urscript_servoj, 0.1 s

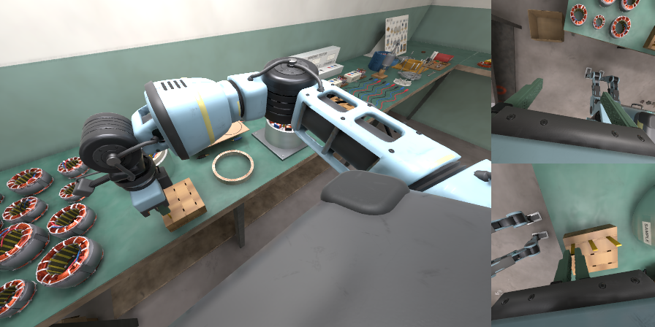R joints 125 13 -95 97 -85 86 -5, 463 6 93, 0 0 -100, 100 -3 0, 8. L joints 53 127 14 104 137 -114 21, 279 432 434, 0 0 -100, 0 -100 0, 110. Torso joints 365. Base. Head -36 48. Camera 192 -46 465, 54 -39 -74, -59 -81 0
servoj([2.1806, 0.2232, -1.6542, 1.6946, -1.4918, 1.4935, -0.0806]) # right
rq_move(236) # right
servoj([0.9265, 2.2195, 0.2407, 1.8176, 2.3979, -1.9825, 0.3731]) # left
rq_move(0) # left
set_torso([0.365])
set_base([0.000, 0.000, 0.0000])
set_head([-0.6282, 0.8384])

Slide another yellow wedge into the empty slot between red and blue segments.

servoj([2.1932, 0.2239, -1.6421, 1.6942, -1.4775, 1.5068, -0.0815]) # right
rq_move(238) # right
servoj([0.9274, 2.2192, 0.2405, 1.8178, 2.3979, -1.9828, 0.3732]) # left
